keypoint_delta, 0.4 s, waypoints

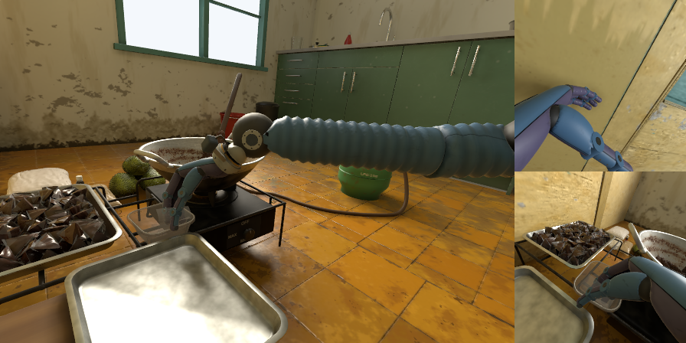R -147 263 453, -29 88 -36, -78 0 63, 14, tips 31 22 144, 23 51 142, 6 51 142, -11 50 137. L -178 -79 -9, -80 35 48, 54 11 83, 116, tips 15 27 139, 23 -111 142, 6 -111 142, -11 -111 137. Camera 487, 2 31 95, 100 -8 0

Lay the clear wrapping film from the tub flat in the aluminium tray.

R500500500496500503503500497t492509500i500500500m500500500r500501500 L500500500
